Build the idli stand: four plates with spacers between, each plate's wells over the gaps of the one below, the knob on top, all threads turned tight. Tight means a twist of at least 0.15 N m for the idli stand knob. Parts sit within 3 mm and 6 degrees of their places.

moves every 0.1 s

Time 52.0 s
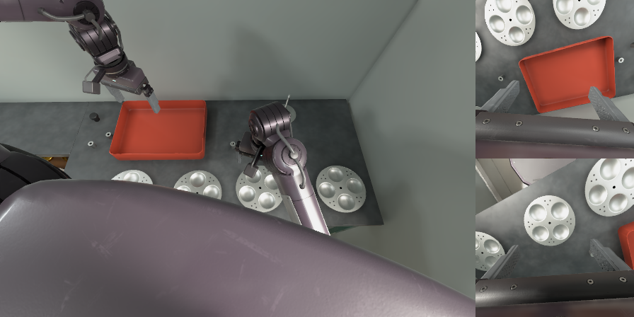C563 R517636316500600500405500531110e551614237 L429618355500600500405500531110e393516298

R501499499 L501499498
hold
L499498499
R500500498 L498498499501501500500
L497499499501501499500
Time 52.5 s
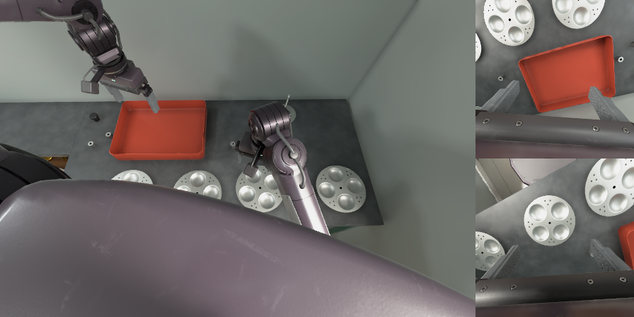C563 R517637316500600500405500531110e550614237 L428617355500600500405500532110e393516297

L495499499501501499500
L494499499502502498500
L494499499502503498500
L493500498502504498500e495502493
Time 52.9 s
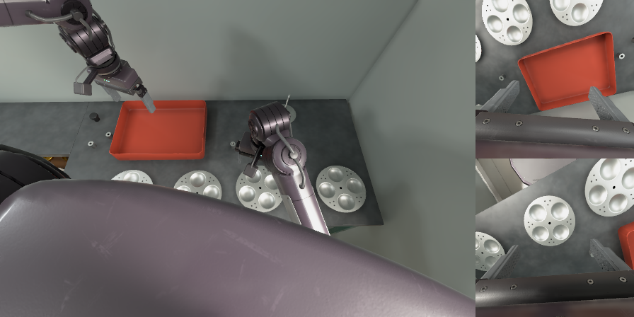C563 R517637316500600500405500531110e551614237 L425618355503600503407502535110e390519294

L494500499502504497500e494503492
L495501499502505497500e492510492
L496503498503506497500e492513492
L498505498503507496500e492515492
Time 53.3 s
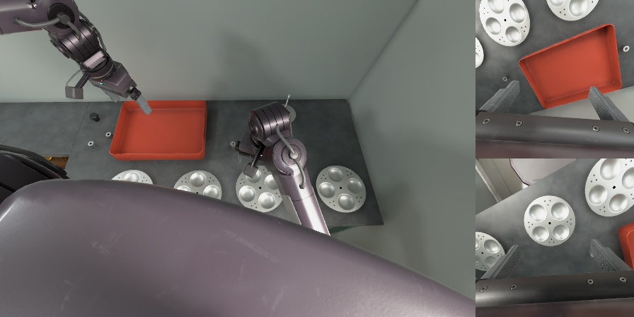C563 R517637316500600500405500531110e551614237 L423619355509599506410505543110e386523290

L501506498503508495500e493516493
L504507498503509495500e493518493
L508508498504510494500e493521492
L513509499504511494500e495523496
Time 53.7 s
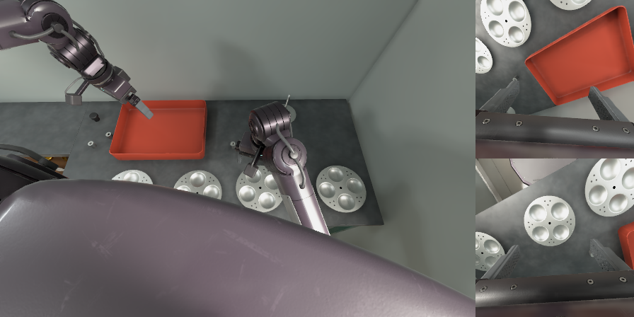C563 R518636316500600500405500531110e551614238 L426623356519598509418511557110e383530286

L518509500505513494500e497527498
L523510500505515494500
L530508501506517494500
L534508502506519494500e503529507
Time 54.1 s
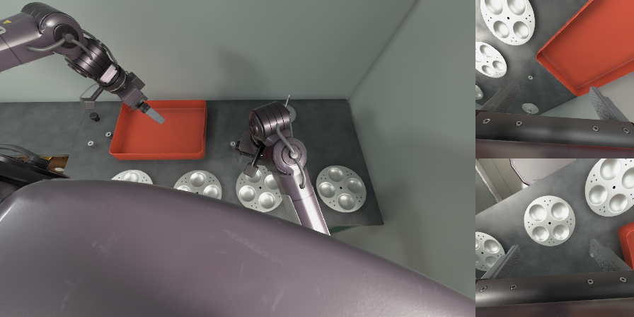C563 R518636316500600500405500531110e551614238 L437627357530595511435512575110e382541286

L540507503507520494500e506529509
L548503505509523494500e510529515
L550502503509524495500e513527518
L552499504510525495500e515521520
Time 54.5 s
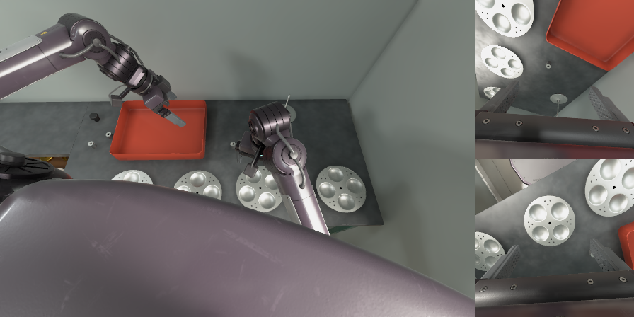C563 R517637316500600500405500531110e551614238 L457629360542590510466505594110e386553292

L554497503511526496500e517517522
L556493502513527497500e520514525
L556490500514528499500e522510526
L554488499515529500500e525505528
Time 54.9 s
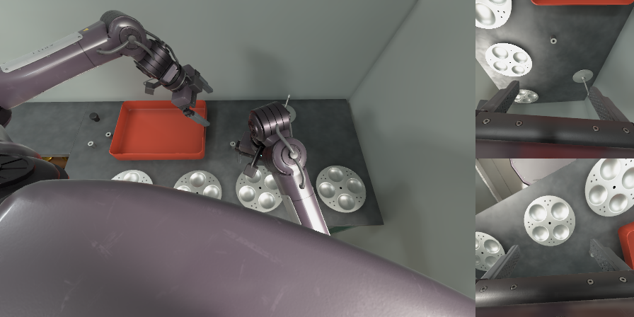C563 R517637316500600500405500531110e551614237 L481626361548587508509486599110e394559302

L552487499515529501500e526498529
L549485499516529502500e527495528
L546483498517529503500e527491526
L541483497518529504500e528486525
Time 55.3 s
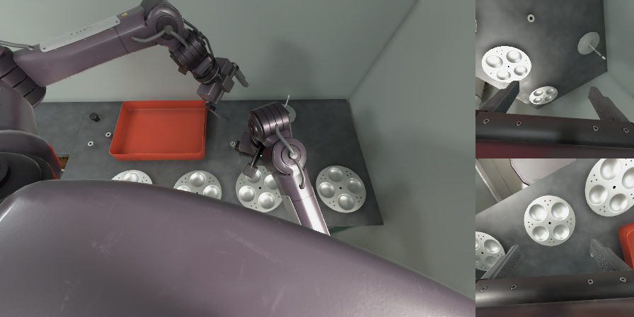C563 R517637316500600500405500531110e550614237 L502620361548587508551465578110e405557315

L536483498518528506500e527481523
L532483499518526507500e528480521
L528483500518525508500e527477518
L523484501518524509500e525473515
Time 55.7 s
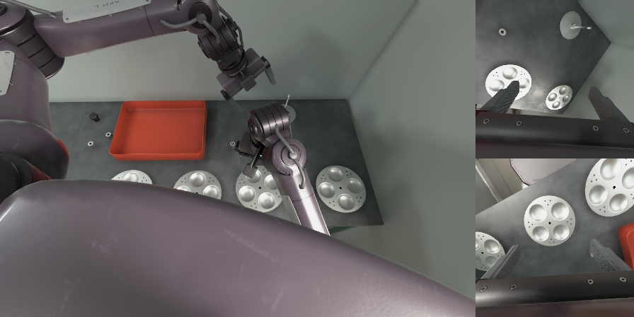C563 R517637316500600500405500531110e550614237 L516613362542590514581456539110e417548324

L518484503517523510500e525473513
L514484504516521510500e522475509
L511485506516519510500e522474507
L508486507516518510500e519473504
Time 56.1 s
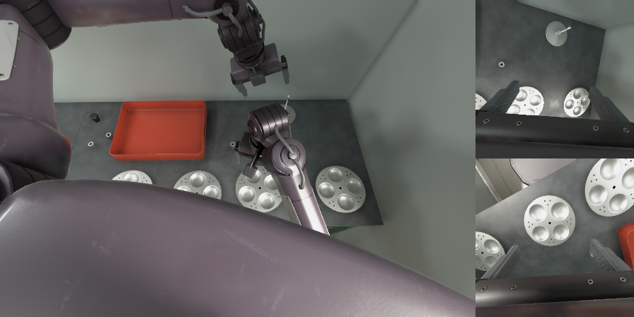C563 R517637316500600500405500531110e550614237 L521607365533591525594465501110e426536328

L506485508515516510500e518474502
L504484508513514510500e518476501
L502485508512513510500e516479500
L501487508511511509500e515481499
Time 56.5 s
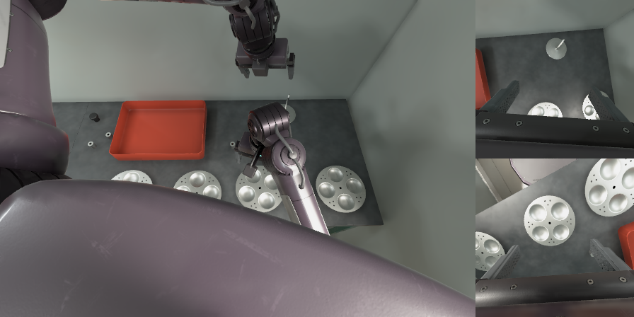C563 R517637316500600500405500531110e550614237 L522601369526590536595483475110e433525329

L500488508510509508500e513482498
L499489507508507507500e512485498
L499490506507506506500e509488498
L499492504506505505500e507491498
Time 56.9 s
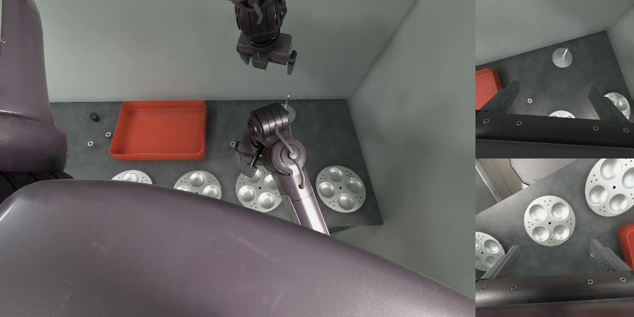C563 R517637316500600500405500531110e550614237 L522596373521587544593496463110e437517328

L499494502504503504500e506494499
L500496501e504497500
hold
L500499499500500500500
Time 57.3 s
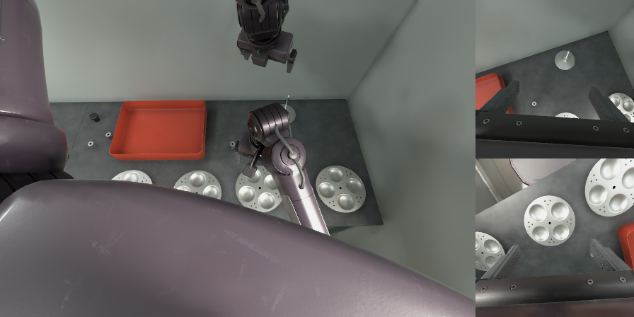C563 R517637316500600500405500531110e550614237 L521595374519587546592500462110e438515327

hold
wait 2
L501499498
L501499497
L502499496
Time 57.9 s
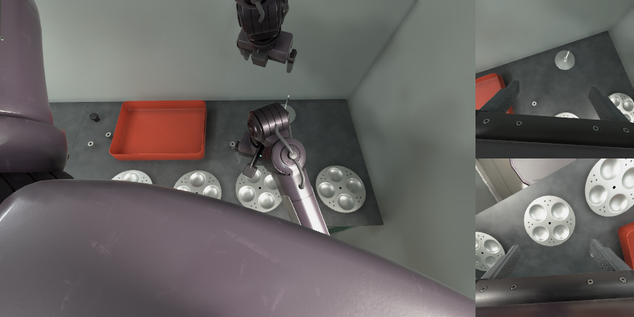C563 R517637316500600500405500531110e550614237 L521595374519587546592500462110e438515327

hold
hold
hold
R502499501501505500460 L494504495500500497470
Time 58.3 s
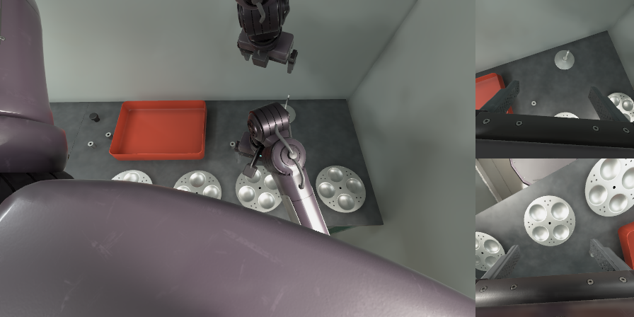C563 R517637316500600500405500532110e550614237 L521595373520587546592499461110e438515327

R503498503502511500460 L487509491499499493500
R504496506504520500460 L475517485497498488500
R505495509506527501500 L466522478496498484500
R505495511506532502460 L459523471494497480500
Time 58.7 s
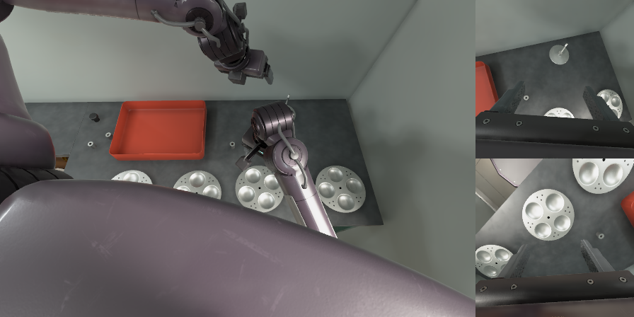C563 R519635319500600506421496562073e554614239 L509604366536583543591479465084e418523323

R506495512506534502466 L457520467493497479500
R507494512507534503500 L457517464492498479500
R509494511507535504500 L457514462491498480500
R509495511507535506500 L457510461491498480500
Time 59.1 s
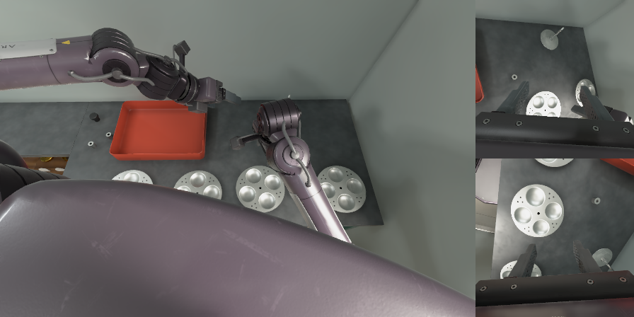C563 R522633325501599516465485592051e561613242 L491611350559573535580447473080e388539297

R509495512507534506500 L458508460490498480500e463523414
R508495512507534506500 L457506459489499480500e477519415
R507495513507534507500 L457505458489500481500e489514420
R507494512507534509500 L457504457488500482500e498505429
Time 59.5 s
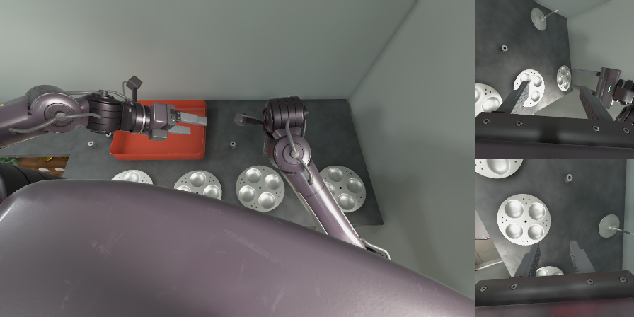C563 R525631332501597526518474595047e566612246 L472613332579556526561422484080e377547259

R508494512507534510500 L457502457487501482500e504499441
R508494512507533510500 L458500457486502482500
R508495513507533510500 L460499459486502484500
R507495512507533511500 L468499467489502488500
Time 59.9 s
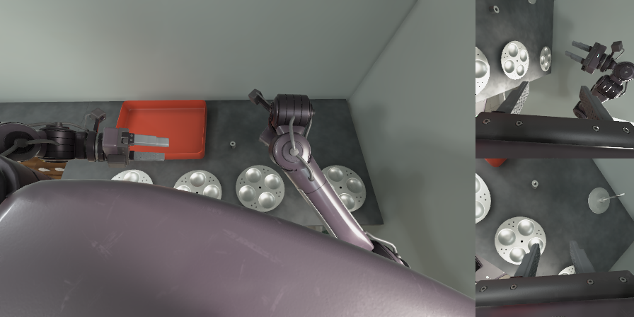C563 R528628338502594535566473570047e569611249 L455613314591538515538408499080e379544238

R507494512508532512500 L478499477492502491500
R508494512507532513500 L488500487
R508494512507532514500 L496500494498501499500
R507494511508531515500 L500500498
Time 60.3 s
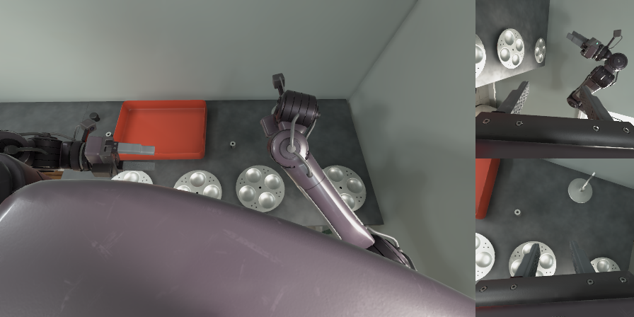C563 R531626344502590544595485527047e570609252 L450613309594532512532405503080e380541236

R507495510507528514500
R506496508505522511500
R504496505504516508500
R502498502502508504500
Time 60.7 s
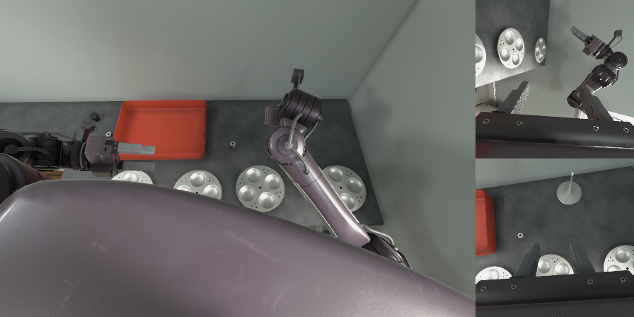C563 R533625347502587550600500496047e568609253 L450613309594533512532405503080e380541236

R501499500501502501500
hold
hold
R501499498500500500500
B500500501
